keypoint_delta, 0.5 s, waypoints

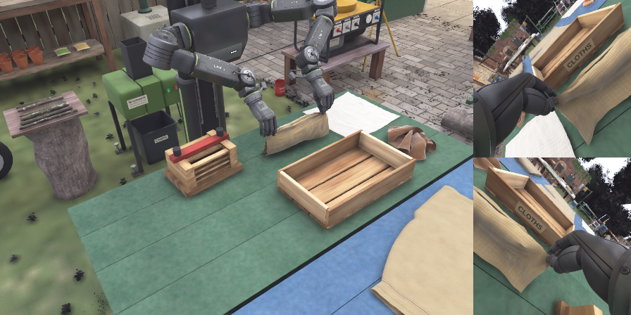R 65 746 1128, 7 99 -10, 59 -12 -80, 0, tips 16 44 100, 20 54 107, 3 42 103, -10 41 102, -23 43 92. L 271 745 1258, 6 99 -11, -48 12 87, 0, tips 17 -45 100, 18 -54 106, 4 -37 100, -10 -41 102, -24 -43 92. Base. Camera 858, -4 60 80, 100 6 0

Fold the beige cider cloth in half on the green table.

R484498520502499497503499497t506536465i495463479m501489493r500500500l500501500 L484498521502500495502499495t505466465i498536480m500505496r500500500l500500500
